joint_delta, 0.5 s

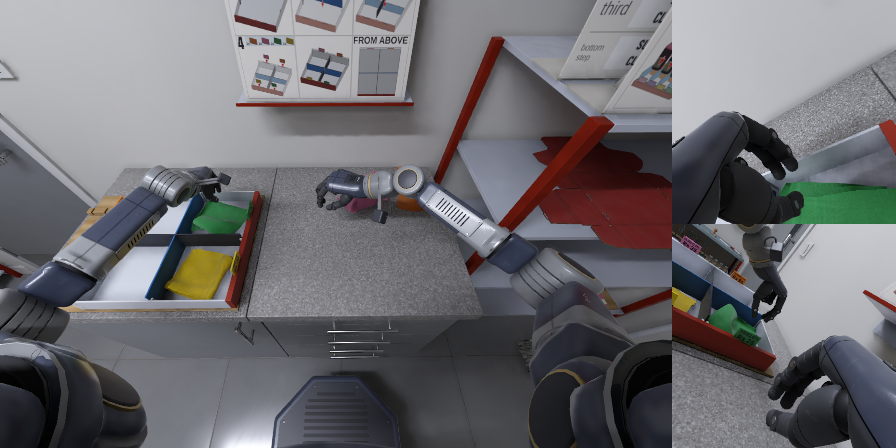R joints 33 59 -78 77 102 -40 -51, 562 27 137, 16 44 -88, 31 83 47, 7, tips 15 36 125, 23 58 126, 7 57 126, -10 40 66, -21 39 60. L joints 60 65 -85 79 35 -48 42, 637 365 99, 21 3 -98, -95 -21 -21, 18, tips 15 -30 124, 24 -63 126, 6 -63 126, -10 -40 66, -21 -39 59. Torso joints 648. Base. Head 0 52. Camera 110 1 632, 61 0 -79, 0 -100 0

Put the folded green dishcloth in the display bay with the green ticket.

R500500500499500500500499t500501499i500500500m500499500r500499500l500500500 L523502495522502519474497t500499500i500501500m500500500r500500500l500500500 B500500500
